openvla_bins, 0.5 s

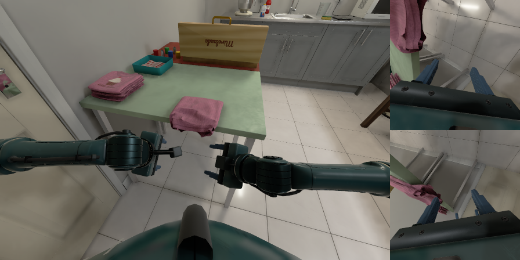R 53 95 485, -50 3 87, -21 96 -16, 73. L -117 80 500, 9 18 98, -20 97 -16, 73. Base. Head 0 43. Camera 1189, 0 -73 -68

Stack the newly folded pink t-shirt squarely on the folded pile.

129 124 134 155 121 119 176 131 122 134 154 114 122 177 128 128 128 128 128
